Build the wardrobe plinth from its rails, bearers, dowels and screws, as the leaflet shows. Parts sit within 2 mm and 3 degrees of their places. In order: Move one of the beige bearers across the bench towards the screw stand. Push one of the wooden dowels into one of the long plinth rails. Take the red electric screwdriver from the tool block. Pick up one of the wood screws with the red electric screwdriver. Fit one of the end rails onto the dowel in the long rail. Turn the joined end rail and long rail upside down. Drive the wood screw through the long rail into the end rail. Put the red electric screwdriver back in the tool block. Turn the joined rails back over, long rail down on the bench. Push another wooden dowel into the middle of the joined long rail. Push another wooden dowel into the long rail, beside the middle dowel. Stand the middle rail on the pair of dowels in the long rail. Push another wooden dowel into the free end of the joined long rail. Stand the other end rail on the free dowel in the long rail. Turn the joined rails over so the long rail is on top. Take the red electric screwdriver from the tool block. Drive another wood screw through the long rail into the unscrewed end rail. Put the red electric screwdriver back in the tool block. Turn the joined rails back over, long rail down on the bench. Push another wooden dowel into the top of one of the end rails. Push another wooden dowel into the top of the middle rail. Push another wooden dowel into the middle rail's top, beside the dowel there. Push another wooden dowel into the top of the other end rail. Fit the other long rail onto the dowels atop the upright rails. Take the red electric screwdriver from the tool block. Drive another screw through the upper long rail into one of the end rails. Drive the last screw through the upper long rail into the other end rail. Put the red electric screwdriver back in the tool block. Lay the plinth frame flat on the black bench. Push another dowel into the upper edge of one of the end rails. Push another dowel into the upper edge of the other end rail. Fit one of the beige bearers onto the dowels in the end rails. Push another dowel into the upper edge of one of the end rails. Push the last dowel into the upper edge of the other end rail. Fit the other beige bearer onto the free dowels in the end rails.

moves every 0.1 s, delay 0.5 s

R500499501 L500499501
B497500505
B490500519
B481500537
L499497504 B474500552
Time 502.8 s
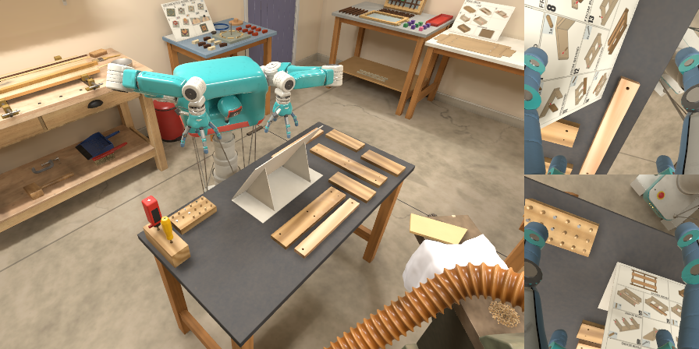C541 R440684515499600500593501537126t500427623i572500623m500572623r428500623e371630535 L521699562499600500407499464126t500573623i573500623m500427623r427500623e578657604

R500497503 B470501562
L500499501 B469502566
B472504566
R500499500 B479505560
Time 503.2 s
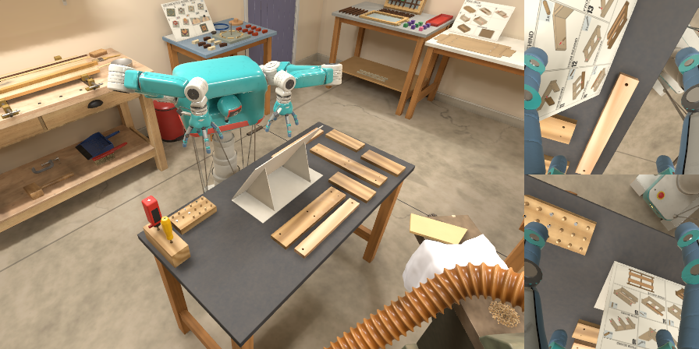C541 R443685518499600500591500541126t500427623i572500623m500572623r428500623e373630536 L522700569499600501409499460126t500573623i573500623m500427623r427500623e577657615

B487507548
L502500498
R500500499
R497499499 L499498498
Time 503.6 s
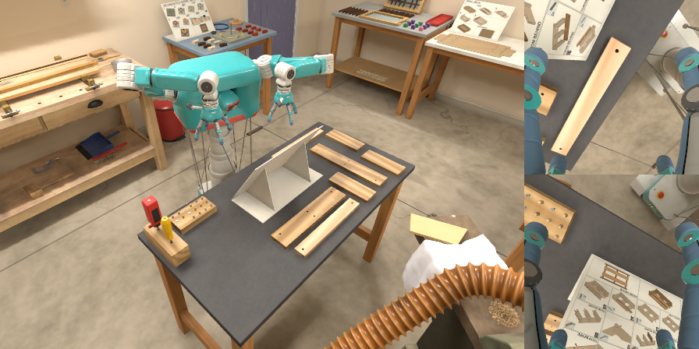C541 R452684531499600500585501553126t500427623i572500623m500572623r428500623e381630538 L524699591499600500415499448126t500573623i573500623m500427623r427500623e572657643

hold
L498498502
hold
hold
